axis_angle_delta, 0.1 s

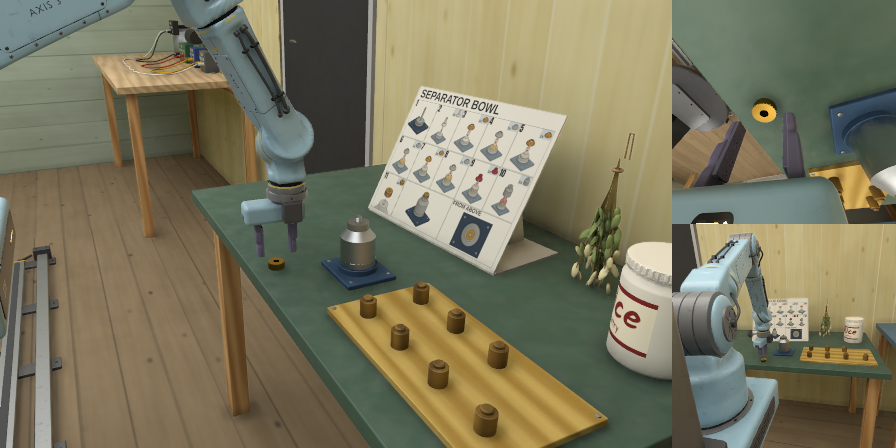R 611 81 30, 1 0 -100, 99 -13 1, 46. Base. Camera 287 -787 449, 40 83 -38, 90 -43 0

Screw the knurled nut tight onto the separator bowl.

position: -0.1 0.0 -0.7
base: 0.0 0.0 0.0
